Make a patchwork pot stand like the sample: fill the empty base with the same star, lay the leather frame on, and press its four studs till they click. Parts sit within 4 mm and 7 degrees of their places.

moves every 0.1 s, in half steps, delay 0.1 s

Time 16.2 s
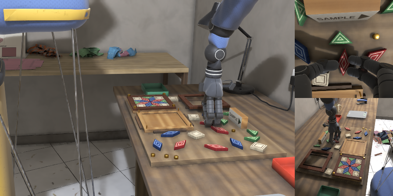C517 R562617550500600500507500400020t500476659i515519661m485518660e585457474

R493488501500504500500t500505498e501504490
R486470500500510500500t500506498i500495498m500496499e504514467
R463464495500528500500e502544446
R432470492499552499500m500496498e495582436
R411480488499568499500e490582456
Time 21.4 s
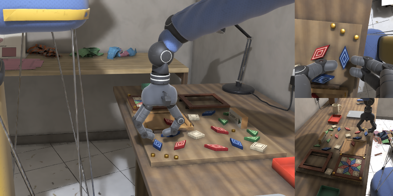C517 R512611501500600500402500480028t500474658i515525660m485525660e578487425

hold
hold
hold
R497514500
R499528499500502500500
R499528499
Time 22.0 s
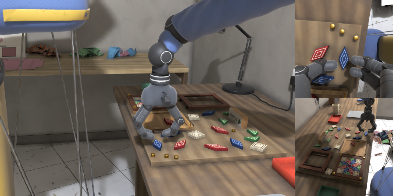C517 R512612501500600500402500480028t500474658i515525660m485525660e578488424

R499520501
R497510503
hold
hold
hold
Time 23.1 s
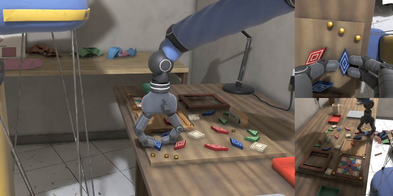C517 R512617501500600500402500481020t500477659i515521660m485519660e576491423

Rt500503499i500497499m500498499
Rt500505498i500495498m500498498
R497488506i500495499
R500470514500504500500
R505462544500512500500t500505498
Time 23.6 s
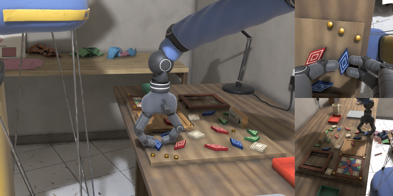C517 R512617501500600500402500481019t500477658i515521660m485517660e577491423

R506468585499522499500i500495498e518486585
R509478616499530499500m500497499e515492616
R514484629499534499500i500494497
R512490619497532500500
R511494603500526500500e502484595
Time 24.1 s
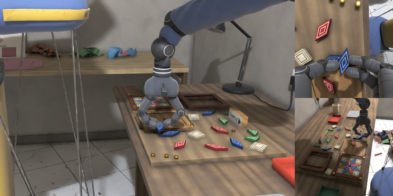C517 R515610524500600500400500503019t500477659i515521661m485517660e580488446

R506498576501520499500e506466579
R503500545501512499500e503478545
R500502523500506500500e502496513
R500500511e500502503
R500498508501502499500
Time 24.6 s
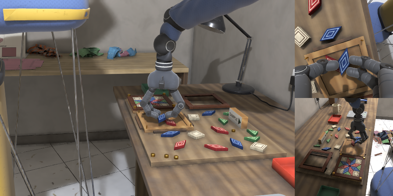C517 R517610542500600500402500520019t500477659i515521660m485517660e580484465

hold
R497498503
R497498503500500500500
hold
hold
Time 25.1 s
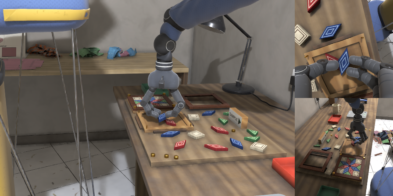C517 R517610543500600500402500521019t500477659i515521660m485517660e580485466

hold
R497504503494488500500
R497510506490476501500
R499512507493480501500
R499510504497490500500t500506497m500498499
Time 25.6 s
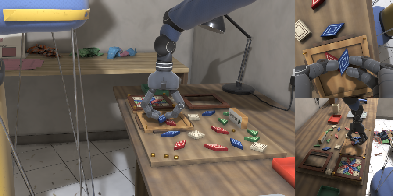C517 R517612544500600496400500510019t500477659i515521660m485517660e580484470

R499508501
R500506500499500499500
R499504501
R497502503
hold
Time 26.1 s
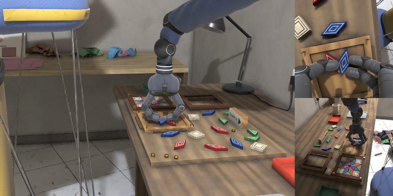C517 R518614544500600495400500507019t500477659i515521661m485517660e579486471

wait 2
Rt500503499i500497499m500499500
Rt500499500i500499500m500499500
Rt500498500i500502500m500502500
Rt500497500i500503500m500503500
Rt500499500m500505500
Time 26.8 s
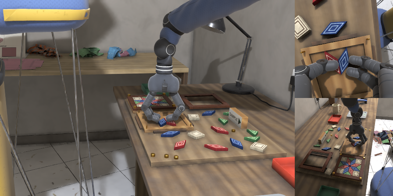C517 R518614544500600495400501507021t500476659i515521661m485517660e579486472

Rm500504500
Rm500503500
Ri500500499
R500490492500502500500
R505476477500508500500
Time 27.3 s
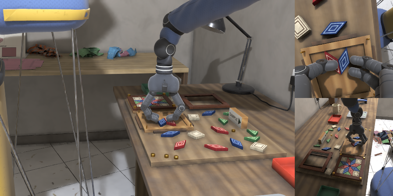C517 R518614544500600495400501508025t500475659i515523660m485522660e579486472

R514472449503520500500
R525480409503534500500e517482382
R530490384503542500500e512486351
R533496381504544499500e502488342
R529500391504542499500e492490349
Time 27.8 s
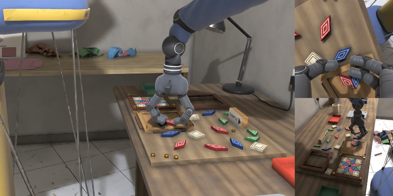C517 R524609522499600498406500534025t500475659i515523660m485522660e582482448

R525502406503538500500
R518504428501528499500
R511504457501516499500
R504504479500508500500
R501502490499504499500
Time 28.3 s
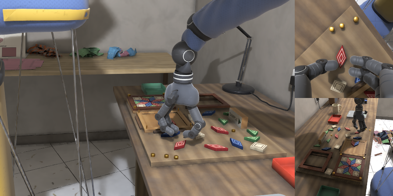C517 R530611503500600500418500558025t500475659i515523660m485522660e579480418

R500500494499504499500
R499500496
hold
hold
hold
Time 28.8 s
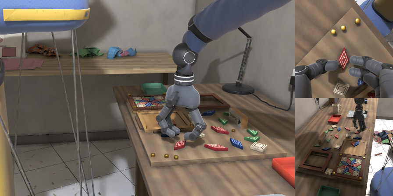C517 R530611501500600500420500560025t500475659i515523660m485522660e578481415

hold
R500512500t500499500i500501500m500502500
R500526500
R499528499i500501500
R500520500
hold
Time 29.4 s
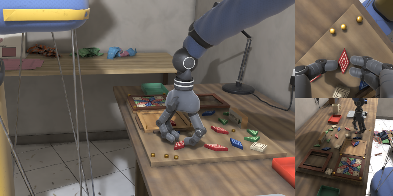C517 R530616501500600500420500560027t500474659i515524660m485524660e577484415

R497500503e501496496
hold
hold
R497498500t500505500i500496500m500496500
Rt500506500i500495500m500495500
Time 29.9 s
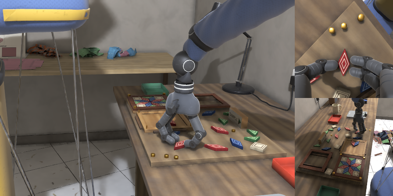C517 R530617501500600500420500560027t500474659i515524660m485524660e577484415

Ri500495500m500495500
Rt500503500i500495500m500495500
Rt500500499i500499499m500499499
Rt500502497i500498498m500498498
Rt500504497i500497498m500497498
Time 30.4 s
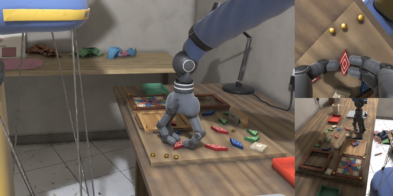C517 R530617501500600500420500560020t500478659i515520660m485520660e577484415

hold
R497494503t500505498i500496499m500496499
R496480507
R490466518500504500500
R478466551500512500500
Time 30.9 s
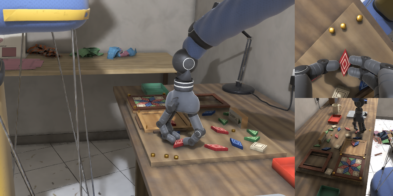C517 R530615502500600500420500560020t500478659i515521660m485520660e578483416

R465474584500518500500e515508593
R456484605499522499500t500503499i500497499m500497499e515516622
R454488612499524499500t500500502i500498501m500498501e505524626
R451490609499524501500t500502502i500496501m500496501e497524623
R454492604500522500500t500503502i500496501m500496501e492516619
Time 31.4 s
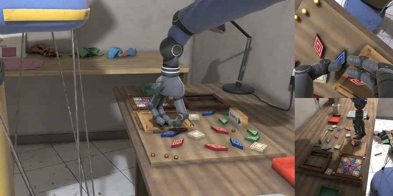C517 R520610526500600500433500574010t500483658i515516660m485515659e581486442

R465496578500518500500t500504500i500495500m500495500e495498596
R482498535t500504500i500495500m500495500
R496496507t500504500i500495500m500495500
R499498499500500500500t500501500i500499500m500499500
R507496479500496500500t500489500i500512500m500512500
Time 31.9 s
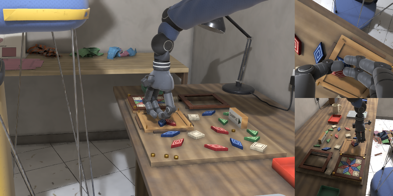C517 R515609539499600500441500581000t500489659i515509660m485508660e580487462

R519494446500488500500t500485500i500516500m500516500
R533494412500482500500
R542498389500478500500e509472366
R540502388501478499500e503470363
R536504404501480499500e495474377
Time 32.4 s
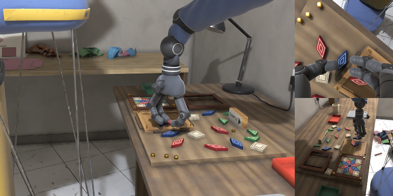C517 R523609518500600500430500571027t500474658i515524660m485524660e582483442

R525506432500486500500e491484410
R514506463500492500500
R506506483
R503502491499498499500
R501500493
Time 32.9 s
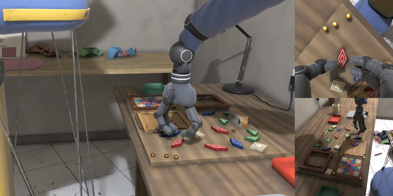C517 R528611505500600501423500564028t500474659i515524660m485524660e580479422

R499500496500498500500
R497500497
hold
hold
R499500501
R499512501
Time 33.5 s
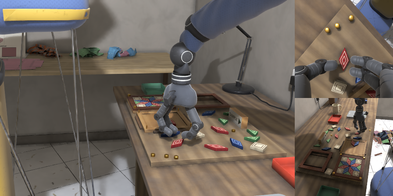C517 R528611504500600500423500563028t500474659i515524660m485524660e580479420

R499524501
R499526501
R499520501
R497510500
R499502501500500500500
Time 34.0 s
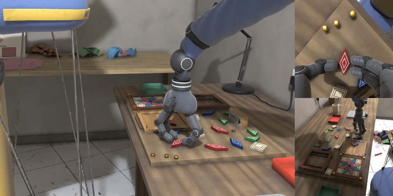C517 R529617504500600500423500563028t500474659i515524660m485524660e579483420

R499498501
hold
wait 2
Rt500506500i500495500m500495500
hold
Rt500505500i500495500m500495500
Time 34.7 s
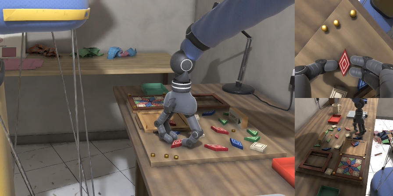C517 R529617504500600500423500563026t500475659i515523660m485523660e578483420

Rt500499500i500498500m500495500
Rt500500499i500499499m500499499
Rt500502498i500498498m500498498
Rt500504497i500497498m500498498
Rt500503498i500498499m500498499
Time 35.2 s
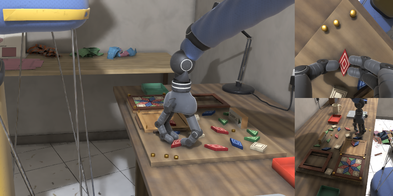C517 R529617504500600500423500563020t500477658i515520660m485520660e578483420

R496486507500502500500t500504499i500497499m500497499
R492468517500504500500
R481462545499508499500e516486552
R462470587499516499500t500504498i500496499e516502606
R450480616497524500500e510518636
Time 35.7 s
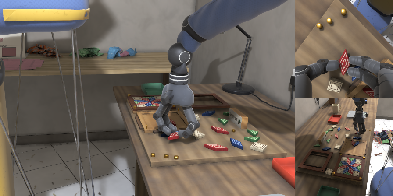C517 R526612511500600501426500567020t500478659i515520660m485520660e580482426

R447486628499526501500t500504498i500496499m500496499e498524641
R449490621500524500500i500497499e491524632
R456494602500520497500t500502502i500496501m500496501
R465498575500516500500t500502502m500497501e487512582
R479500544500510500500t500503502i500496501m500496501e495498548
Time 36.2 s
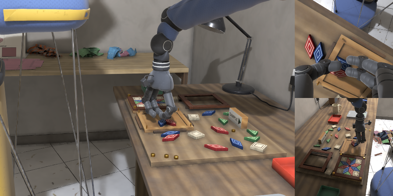C517 R513609542500600500442500581008t500483658i515514659m485514659e580487462

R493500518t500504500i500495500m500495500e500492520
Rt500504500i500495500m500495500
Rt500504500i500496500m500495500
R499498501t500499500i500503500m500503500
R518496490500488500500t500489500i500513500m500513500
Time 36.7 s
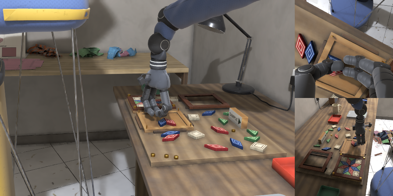C517 R512610545500600500445500583000t500489659i515508660m485508660e579487470

R546494473500472500500t500485500i500516500m500516500
R575494453500456500500t500489500m500512500
R593494440500444500500e523448405
R603496436500438500500e522442401
R606496438500436500500e515448402
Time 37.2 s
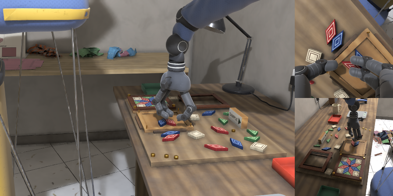C517 R530609534501600500418501557027t500474658i515524660m485524660e583479455

R604498437500436500500e509450405
R604498437500438500500e506448411
R604502437500438500500e502454418
R603502438500438500500e499456429
R591502444500444500500e498462442
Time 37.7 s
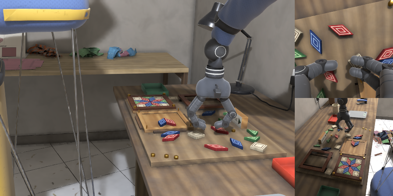C517 R560610517500600500400500501028t500474659i515524660m485524660e585465432

R575502453500454500500e497472455
R552502467500468500500e497484469
R528502483500482500500e498492484
R513502493501492499500
R508500497500496497500
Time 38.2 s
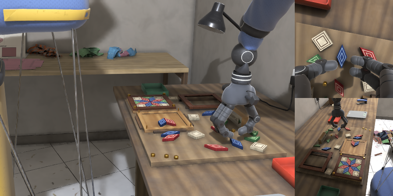C517 R575611507499600500405499469028t500474659i515524660m485524660e585458422

hold
R500498500500498500500
hold
hold
R500512497
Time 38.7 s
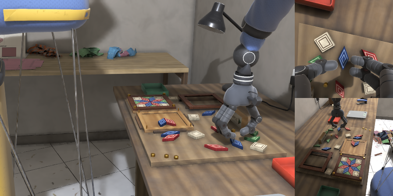C517 R576611506500600501405500467028t500474659i515524660m485524660e585458421

R503526497
R501528499
R499520501
hold
R497500500
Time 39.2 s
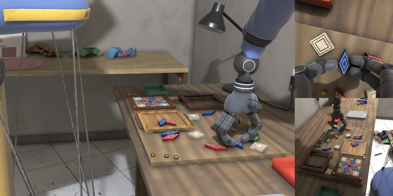C517 R577617506500600500405500468028t500474659i515524660m485524660e584461422

hold
hold
Rt500505500i500496500m500496500
Rt500506500i500495500m500495500
Ri500495500m500495500
Rt500503500i500495500m500495500
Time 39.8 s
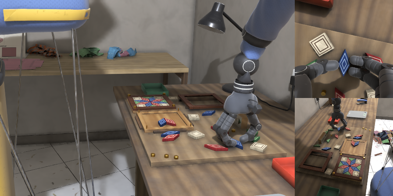C517 R577617506500600500405500468021t500478659i515522660m485522660e584462422

Rt500499499i500499499m500499499
Rt500501498i500498498m500498498
Rt500504497i500497498m500497498
hold
R497494503t500505498i500496499
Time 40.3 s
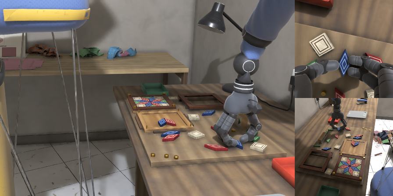C517 R577617506500600500405500468020t500477658i515520660m485520660e584462422

R490480507500496500500m500496499
R480466517500490500500
R456468541499474499500e510480541
R430476566499458499500e513488575
R416484580499450499500e512496593
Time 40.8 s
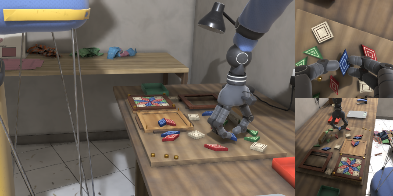C517 R570612512500600501411501454020t500478659i515520660m485520660e585459426

R410488583499446501500e508502600
R409490584499446501500e504504607
R409492584500446500500e499504609
R407494583500446500500e494506612
R410494580500446500500e488506612
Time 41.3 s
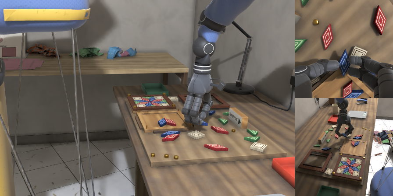C517 R546609535500600500445500417020t500478659i515520660m485520660e587458455

R423498570500454500500e485508598
R438498557501464501500
R459500539500476503500
R478500520500488500500
R487500510500494500500
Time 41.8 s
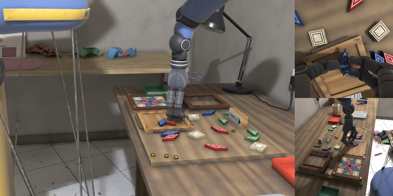C517 R530610550500600500476500403020t500478659i515520660m485520660e584460479

R490500507500496500500
hold
R496498504
hold
hold
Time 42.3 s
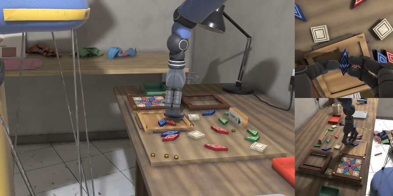C517 R529610551500600500479500402020t500478659i515520660m485520660e583460482

R499498501500498500500
hold
hold
R499506501500500497500
R499514501500498497500
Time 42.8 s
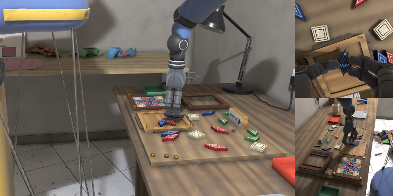C517 R529610551500600500479500402020t500478659i515520660m485520660e583460482

R499514501
R497508500
R497508500
R497508500
hold
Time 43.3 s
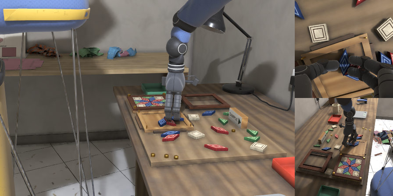C517 R529614551501600500480500402020t500478659i515520660m485520660e582463483

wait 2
Rt500502499i500498499m500498499
Rt500499500i500499500m500499500
Rt500498500i500502500m500502500
Rt500498500
Rt500499500i500503500m500503500
hold
